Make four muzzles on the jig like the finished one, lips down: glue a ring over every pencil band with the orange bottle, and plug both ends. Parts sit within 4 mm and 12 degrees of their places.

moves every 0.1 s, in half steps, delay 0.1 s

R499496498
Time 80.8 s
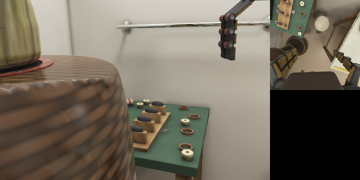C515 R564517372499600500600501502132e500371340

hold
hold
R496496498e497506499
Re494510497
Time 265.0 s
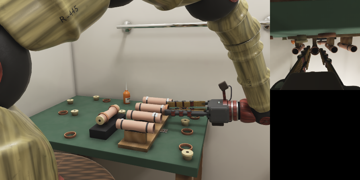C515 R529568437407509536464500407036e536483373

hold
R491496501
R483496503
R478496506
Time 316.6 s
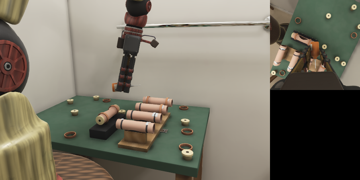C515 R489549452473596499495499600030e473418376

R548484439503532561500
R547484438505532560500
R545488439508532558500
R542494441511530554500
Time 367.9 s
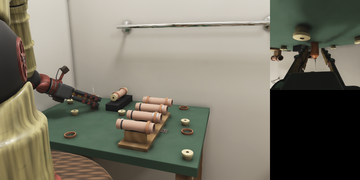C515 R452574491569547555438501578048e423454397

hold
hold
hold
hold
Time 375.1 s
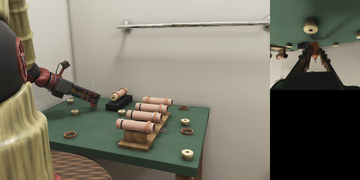C515 R454569486568552551441500580030e425446393

R540458477469528553500
R540466474469528558500
R543468475471528561500
R545468474475530564500
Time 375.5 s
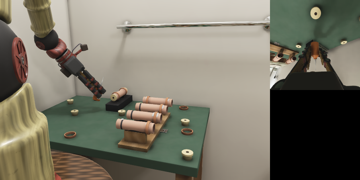C515 R461561482553581526456500590030e438431389

R547468473477530567500
R549472469480530569500
R551474468483532570500
R550474466486532571500
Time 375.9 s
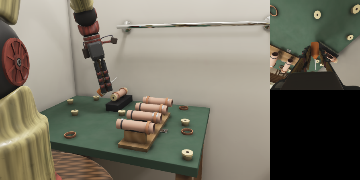C515 R470555476514599504476500597030e455426388

R549476465491530572500
R548478463496530572500
R547480461500530572500
R546482459503530572500
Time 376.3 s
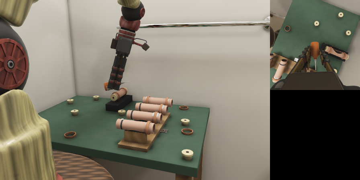C515 R479551470465594499498500600030e475428387

R546482459507530572500
R543484459511530570500
R540488461514530568500
R535494461516528563500
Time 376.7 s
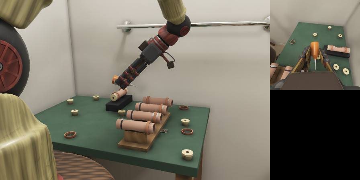C515 R489547462426566515519500598030e495435383

R527504468516524551500
R518514475512516537500
R507518484509510523500
R500516493503504510500
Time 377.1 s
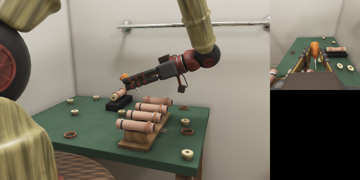C515 R495548456412534533535500594030e510446381

R497510495
hold
R499498498500500500500
hold
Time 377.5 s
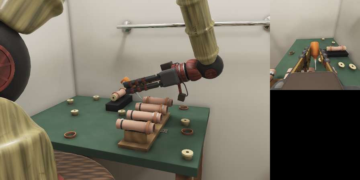C515 R496551456411530535537500593030e512449382

R499496498
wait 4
R496496498
hold
R496496498
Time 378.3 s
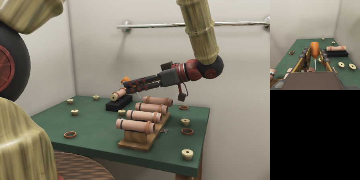C515 R496551456411529535537500593030e512449382

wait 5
R495504496
R493510492
R492510486
R493504483
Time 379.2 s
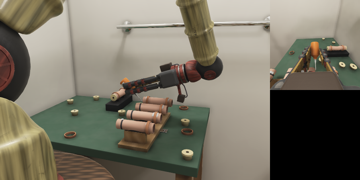C515 R495552455411530535537500593030e512450382

R493498483
R493492483
R493492483
R492494482
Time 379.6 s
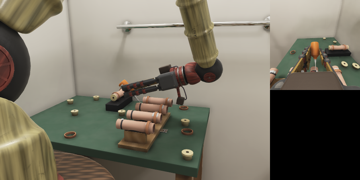C515 R494553452411530536537500593030e512449381

R493500483
R493502483
R490500478
R486494469
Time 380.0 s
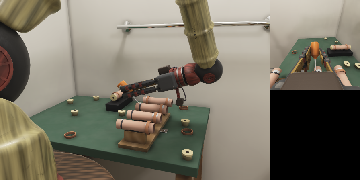C515 R493553449411529536537500593030e512448379

R478494450
R473498435
R476500440
R482498457
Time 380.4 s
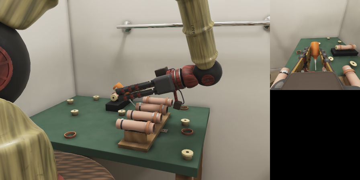C515 R490553442411530536537500593030e511444375

R488494475
R493490483
R493492483
R492494482
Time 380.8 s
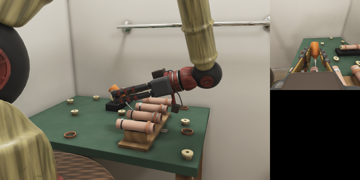C515 R486552434411530536537500593030e510441372

R493500483
R493502483
R490502478
R487494470
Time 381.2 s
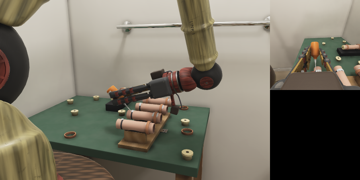C515 R485553431411529536537500593030e510441371

R485486462
R486480460
R486482457
R488490456501498502500
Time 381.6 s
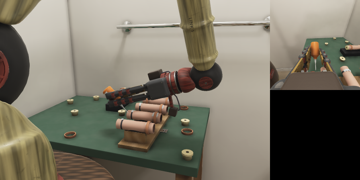C515 R483551424411530536537500593030e509437367

R492496470
Re509496504
R499496498
hold
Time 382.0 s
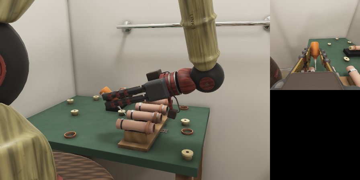C515 R481550418411529535537500593030e509436365

R496496498500500500500
hold
hold
hold
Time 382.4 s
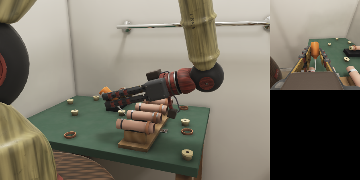C515 R481550418411529535537500593030e509435365

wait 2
R497504495
R493512492
R490514487
R492508486
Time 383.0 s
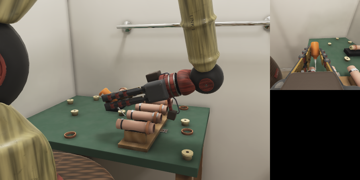C515 R481552418411529535537500593030e510436365

R493498483
R493492483
R492490482
R493494483
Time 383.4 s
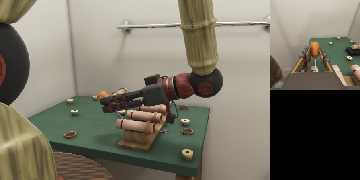C515 R480553415411529535537500593030e510436364

R493500483
R491504484
R490500478
R489494474
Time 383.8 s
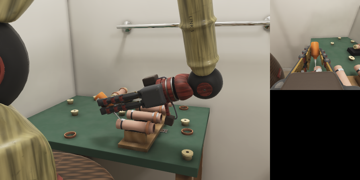C515 R478553412411529535537500593030e510436363

R492480479
R494472490
R496476498
hold
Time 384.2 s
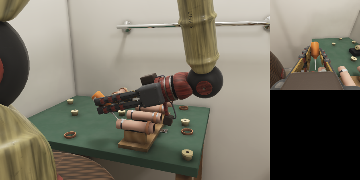C515 R477551408411529536537500593030e508433360

hold
hold
hold
R500490500499500498500
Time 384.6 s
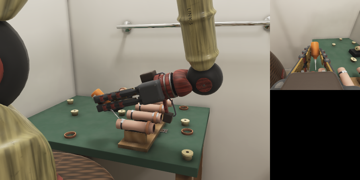C515 R477549408411529535537500593030e508432360

R503482505497500495500
R514476520495496484500
R523476535491494473500
R538480557485490458500
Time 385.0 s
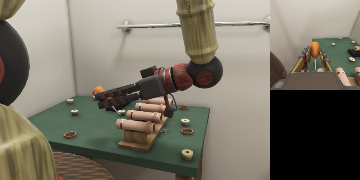C515 R478547410412534534536500593030e504429359

R548486574482488446500
R554490584480486438500
R556494588480486435500
R556496588484486433500
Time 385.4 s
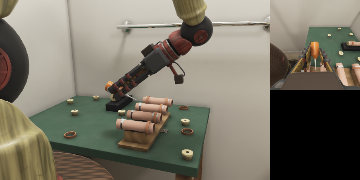C515 R487545424427566521528501596030e491419360

R555498586486486432500
R552498585487486431500
R552500585489486430500
R552502585492484431500
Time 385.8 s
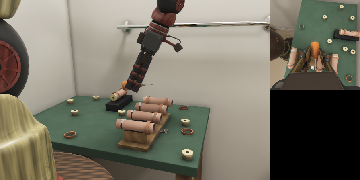C515 R499545442464593505518501598030e481417367

R551506584492484431500
R551508584494486430500
R550510582498486429500
R549516580501484430500
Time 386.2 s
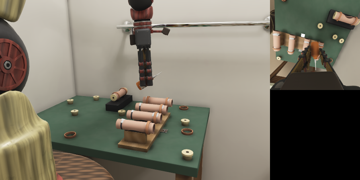C515 R510546461511599498507501600030e472421378

R548524574501484430500
R547538568502486432500
R543550561503486433500
R539562554505486437500
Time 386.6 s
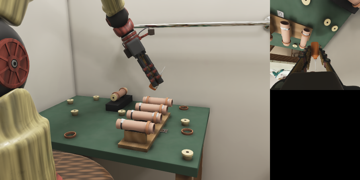C515 R520551477556583502497500600030e465432392

R533568545505488441500e480612584
R526570533505490453500e487608573
R520566523505492465500e491598561
R513554506503494477500
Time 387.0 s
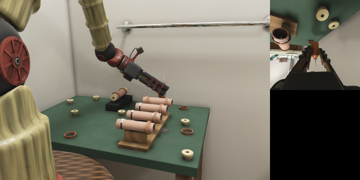C515 R526564488582556510488500599030e461451406

R508540498
R503524494
R501512495
hold
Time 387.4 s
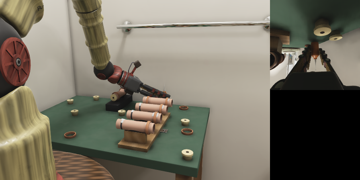C515 R528573490587547513486500599030e461461412

hold
hold
R501498497500500500522
hold
R501496497
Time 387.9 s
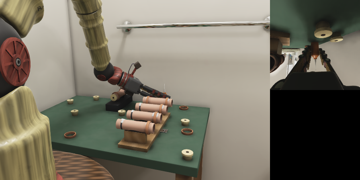C515 R528574490587547513486500599030e461461412

hold
hold
hold
hold
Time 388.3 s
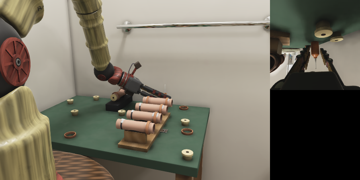C515 R528574490587547513486500599045e461461412

hold
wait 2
R491494496
R481490495
R467478491499502503497
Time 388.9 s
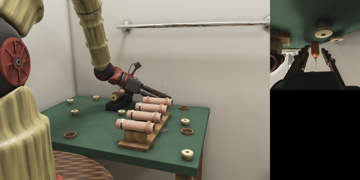C515 R528574489587547513486500599052e461461412

R460466491499506505500
R463444489499512514500
R474428487499520522500
R493414483499528531500
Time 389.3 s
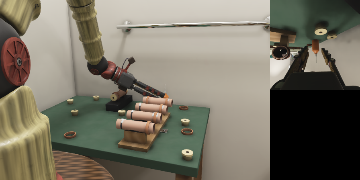C515 R521568488586551509490500599052e457455409

R507416473501532537500
R521430453503534540500
R529450430504536542500
R533470409506538543500
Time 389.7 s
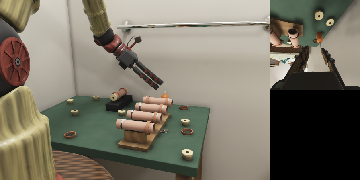C515 R521552483572570493510499599049e461442402

R537482397510540541500
R538492387513540541500
R538496387514538540500
R537502388519538540500
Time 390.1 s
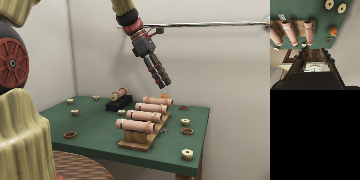C515 R528548463545587483536499593049e472430390

R536512391519540537500
R534530399523538535500
R528548409524536532500
R524564419524534530500
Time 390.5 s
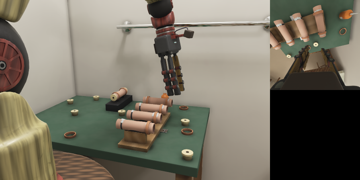C515 R535552442516598489560499580049e483422375

R521568430524532525500
R514566445520524518500
R508554463513516511500
R502536480506508506500
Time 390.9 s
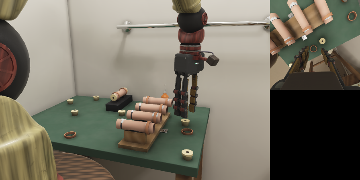C515 R539564429498600502575500566049e493423367

R499520491
R498508497500502500500
hold
hold
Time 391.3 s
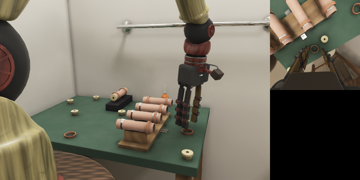C515 R540572425494600506579501562049e497426367

hold
hold
R496504498
R494512497
R493522495
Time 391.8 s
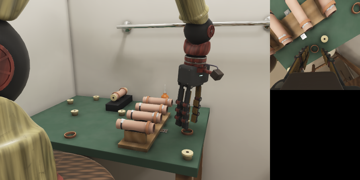C515 R540572425494600506579500561049e497426367

R495524496
R498522497
R499514498502500499481
hold
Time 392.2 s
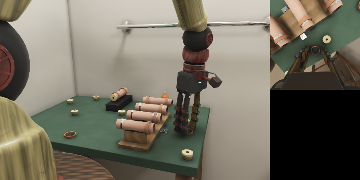C515 R540577425494600506579501561049e498429369

R496500498
hold
hold
hold
